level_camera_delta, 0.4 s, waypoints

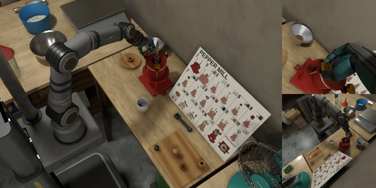R 20 985 950, -2 100 -1, 87 2 49, 17, tips 8 25 104, 18 53 105, 4 56 105. Base. Camera 1183, 0 81 58, 100 0 0

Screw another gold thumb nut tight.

R503499498500520498485t509517495i499491498m500490497 B500500500
